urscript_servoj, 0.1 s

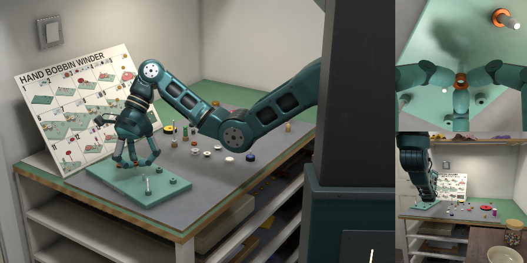R joints -69 42 82 41 -105 124, 200 505 54, -2 2 -100, 79 -62 -3, 14, tips 0 -16 136, 13 8 136, -13 7 136. Torso joints 613. Base. Camera -954 266 664, 91 6 -40, 6 -100 -2
servoj([-1.1957, 0.7331, 1.4230, 0.7182, -1.8282, 2.1700])
rq_move(230)
set_thumb([0.000, -0.016, 0.136])
set_index([0.013, 0.008, 0.136])
set_middle([-0.013, 0.007, 0.136])
set_torso([0.613])
set_base([0.000, 0.000, 0.0000])

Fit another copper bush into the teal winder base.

servoj([-1.1955, 0.7270, 1.4183, 0.7160, -1.8195, 2.1616])
rq_move(255)
set_thumb([0.000, -0.014, 0.134])
set_index([0.011, 0.005, 0.134])
set_middle([-0.012, 0.005, 0.135])
set_base([0.000, 0.000, -0.0002])
